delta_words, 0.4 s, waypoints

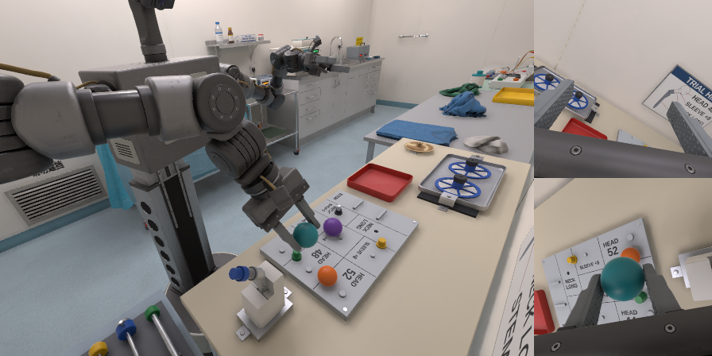R 47 328 348, 51 86 -5, -70 39 -59, 46. L 254 112 964, 73 7 -68, -62 -35 -70, 110. Base. Camera 489, -4 50 86, 100 7 0

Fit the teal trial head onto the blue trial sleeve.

R left 117 up 53 near 77 tipaway 18 cw 22 tipright 5 close 10 L away 1 tipaway 0 B500500500
